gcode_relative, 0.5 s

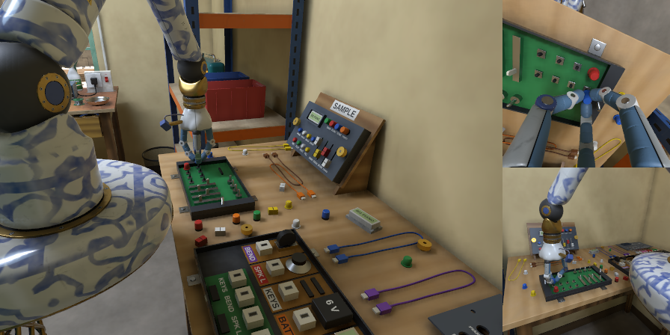R 337 372 49, 1 1 -100, 17 99 1, 9, tips 0 -12 146, 12 7 146, -11 6 146. Base. Camera 200 -479 426, 30 85 -43, 95 -32 1

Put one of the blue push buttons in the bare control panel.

G91 G1 X0.3 Y-1.2 Z-14.2 A0.0 B0.0 C0.0 S0.0
